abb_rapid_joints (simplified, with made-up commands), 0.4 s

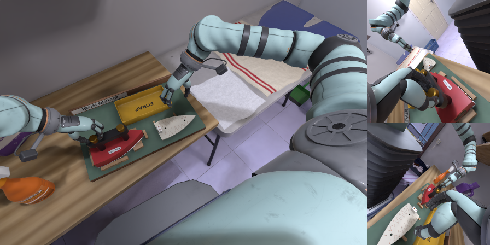R joints 47 69 -48 111 127 -76 -31, 396 -201 179, 0 -1 -100, -7 100 -1, 51, tips 13 8 104, 18 71 105, 4 71 105. L joints 81 56 -93 106 119 -39 -30, 411 77 138, 0 0 -100, 2 100 0, 19, tips 13 -23 104, 18 -55 105, 3 -54 105. Torso joints 307. Base. Camera 87 -36 620, 43 -27 -86, -49 -87 3
T_ROB_R: MoveAbsJ [47.5,69.5,-47.9,111.1,127.2,-75.7,-31.2], v10, fine, tool0;
T_ROB_R: g_MoveTo 50.6;
T_ROB_R: Set_thumb [12.8,7.5,104.4];
T_ROB_R: Set_index [17.7,70.7,105.4];
T_ROB_R: Set_middle [3.7,70.7,105.1];
T_ROB_L: MoveAbsJ [81.1,55.8,-93.3,106.2,119.1,-39.2,-29.7], v10, fine, tool0;
T_ROB_L: g_MoveTo 18.7;
T_ROB_L: Set_thumb [13.2,-23.1,104.2];
T_ROB_L: Set_index [18.0,-55.3,105.4];
T_ROB_L: Set_middle [3.3,-53.6,105.4];
Set_torso [306.7];
Set_base [0.0,0.0,0.0];

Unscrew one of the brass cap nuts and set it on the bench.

T_ROB_R: MoveAbsJ [47.4,69.5,-47.9,111.1,127.2,-75.6,-31.3], v10, fine, tool0;
T_ROB_R: Set_thumb [12.4,8.0,104.4];
T_ROB_R: Set_index [17.7,70.9,105.4];
T_ROB_R: Set_middle [3.8,70.8,105.1];
T_ROB_L: MoveAbsJ [78.0,46.7,-85.5,90.6,143.8,-72.0,-61.9], v200, fine, tool0;
T_ROB_L: g_MoveTo 30.6;
T_ROB_L: Set_thumb [13.2,-18.0,104.2];
T_ROB_L: Set_index [18.0,-60.9,105.4];
T_ROB_L: Set_middle [3.2,-62.1,105.4];
